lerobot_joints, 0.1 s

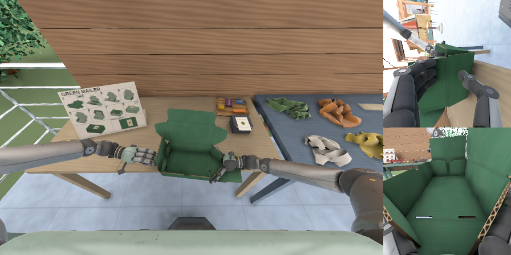R joints 46 52 -98 85 4 51 132, 446 -89 807, 4 99 -11, 100 -4 2, 126, tips 0 -101 126, 23 100 130, 0 91 135, -23 95 134. L joints 77 65 -121 96 -11 57 34, 419 187 877, -15 -94 -30, 12 28 -95, 45, tips 0 32 145, 23 -31 147, 0 -30 147, -23 -31 147. Torso joints 737. Base. Head 0 49. Camera 132 0 1461, 66 0 -75, 0 -100 0
{"right_j1.pos": 45.9, "right_j2.pos": 51.9, "right_j3.pos": -97.8, "right_j4.pos": 85.0, "right_j5.pos": 4.0, "right_j6.pos": 50.8, "right_j7.pos": 132.2, "right_grip.pos": 100, "right_thumb_x.pos": 0.0, "right_thumb_y.pos": -101.0, "right_thumb_z.pos": 126.3, "right_index_x.pos": 23.0, "right_index_y.pos": 99.8, "right_index_z.pos": 130.3, "right_middle_x.pos": 0.0, "right_middle_y.pos": 91.3, "right_middle_z.pos": 134.7, "right_ring_x.pos": -23.0, "right_ring_y.pos": 94.7, "right_ring_z.pos": 133.7, "left_j1.pos": 77.5, "left_j2.pos": 65.0, "left_j3.pos": -121.4, "left_j4.pos": 96.1, "left_j5.pos": -11.0, "left_j6.pos": 56.7, "left_j7.pos": 34.0, "left_grip.pos": 36, "left_thumb_x.pos": 0.0, "left_thumb_y.pos": 32.2, "left_thumb_z.pos": 144.9, "left_index_x.pos": 23.0, "left_index_y.pos": -30.8, "left_index_z.pos": 146.7, "left_middle_x.pos": 0.0, "left_middle_y.pos": -30.3, "left_middle_z.pos": 146.7, "left_ring_x.pos": -23.0, "left_ring_y.pos": -30.5, "left_ring_z.pos": 146.8, "t1.pos": 737.2, "forward.pos": 0.0, "left.pos": 0.0, "turn_left.pos": 0.0, "pan.pos": -0.1, "tilt.pos": 48.7}

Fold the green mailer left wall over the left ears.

{"right_j1.pos": 44.5, "right_j2.pos": 50.5, "right_j3.pos": -97.0, "right_j4.pos": 82.4, "right_j5.pos": 4.7, "right_j6.pos": 53.5, "right_j7.pos": 133.3, "right_grip.pos": 100, "right_thumb_x.pos": 0.0, "right_thumb_y.pos": -98.3, "right_thumb_z.pos": 128.6, "right_index_x.pos": 23.0, "right_index_y.pos": 98.6, "right_index_z.pos": 131.3, "right_middle_x.pos": 0.0, "right_middle_y.pos": 89.8, "right_middle_z.pos": 136.0, "right_ring_x.pos": -23.0, "right_ring_y.pos": 92.5, "right_ring_z.pos": 135.2, "left_j1.pos": 79.3, "left_j2.pos": 64.8, "left_j3.pos": -120.3, "left_j4.pos": 99.0, "left_j5.pos": -13.8, "left_j6.pos": 52.1, "left_j7.pos": 38.5, "left_grip.pos": 36, "left_thumb_x.pos": 0.0, "left_thumb_y.pos": 32.4, "left_thumb_z.pos": 144.9, "left_index_x.pos": 23.0, "left_index_y.pos": -30.8, "left_index_z.pos": 146.9, "left_middle_x.pos": 0.0, "left_middle_y.pos": -30.5, "left_middle_z.pos": 146.9, "left_ring_x.pos": -23.0, "left_ring_y.pos": -32.9, "left_ring_z.pos": 147.2, "t1.pos": 736.6, "forward.pos": 0.1, "left.pos": 0.0, "turn_left.pos": 0.0, "pan.pos": -0.1, "tilt.pos": 48.8}
